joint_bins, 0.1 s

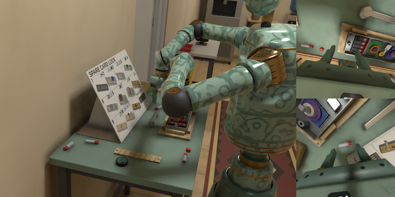R joints 101 27 -113 100 111 -80 -57, 469 -115 52, 1 0 -100, 46 89 0, 62. L joints 74 36 -78 129 119 -124 133, 343 117 97, -4 -1 -100, 1 -100 1, 63. Torso joints 325. Base. Camera 209 1251 613, 21 -90 -37, -96 -26 8

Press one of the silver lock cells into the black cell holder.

128 128 128 129 127 129 129 144 125 144 132 136 131 130 120 146 127 128 128 128
